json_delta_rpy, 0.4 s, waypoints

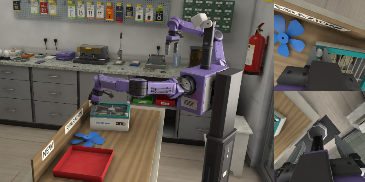R 407 -119 450, 0 0 -100, 0 -100 0, 94. L 517 527 124, 16 13 -98, 65 -76 0, 20. Base. Camera -709 1563 787, 62 -73 -31, -75 -66 5

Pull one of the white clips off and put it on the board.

{"right": {"position": {"x": 0.2, "y": 0.1, "z": -0.1}}, "left": {"position": {"x": 1.6, "y": 0.1, "z": 14.9}, "rotation": {"roll": -2.6, "pitch": 3.5, "yaw": -0.1}, "grip": 0.00}}
